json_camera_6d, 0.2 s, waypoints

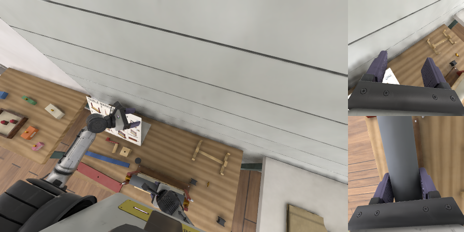R -96 401 678, -43 18 89, 34 -88 34, 50. L -206 7 652, 78 -14 62, 42 85 -33, 70. Base. Camera 1002, 0 -36 -93
{"right": {"position": [-0.096, 0.401, 0.678], "rotation": [-0.838, -0.448, -0.312, 0.341, -0.876, 0.342], "gripper": 0.050}, "left": {"position": [-0.206, 0.007, 0.652], "rotation": [0.475, -0.515, -0.713, 0.416, 0.846, -0.333], "gripper": 0.070}, "base": [0.000, 0.000, 0.000]}

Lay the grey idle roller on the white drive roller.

{"right": {"position": [-0.095, 0.411, 0.703], "rotation": [-0.838, -0.448, -0.311, 0.342, -0.876, 0.342], "gripper": 0.040}, "left": {"position": [-0.206, 0.006, 0.652], "rotation": [0.476, -0.515, -0.714, 0.416, 0.846, -0.333], "gripper": 0.070}, "base": [0.000, 0.000, 0.000]}
